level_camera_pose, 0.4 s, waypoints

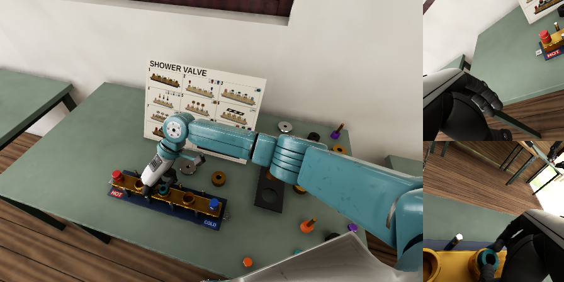R -148 563 281, 5 100 -1, -83 3 -55, 13, tips 18 27 107, 17 64 108, 6 45 62. L -471 442 90, 0 100 0, 18 0 -98, 29, tips 15 -25 124, 24 -69 125, 7 -69 126. Base. Head -19 50. Camera 621, 0 77 64, 100 0 0
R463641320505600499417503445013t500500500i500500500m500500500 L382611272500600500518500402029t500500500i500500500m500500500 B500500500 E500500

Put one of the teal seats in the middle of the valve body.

R463642320504600499417503445000t500506497i501492496
